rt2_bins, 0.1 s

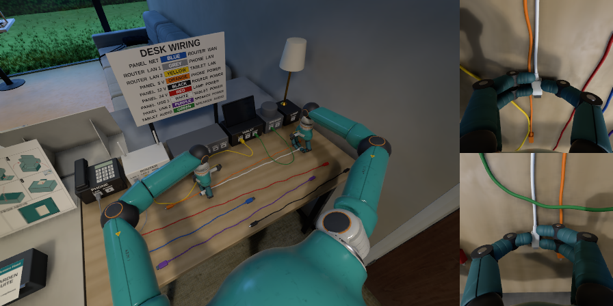R 526 -555 4, -1 -1 -100, 100 -1 -1, 7, tips 0 -15 129, 12 8 131, -12 11 130. L 531 -31 3, 0 -1 -100, -100 1 0, 9, tips 0 15 129, 12 -10 130, -12 -12 130. Base. Camera 48 109 754, 61 -33 -72, -49 -87 -1

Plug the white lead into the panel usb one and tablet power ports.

0 128 128 128 128 128 128 255 128 130 126 128 126 127 128 126 127 128 128 128 128 128 128 255 128 126 127 128 129 128 128 130 128 128 128 128
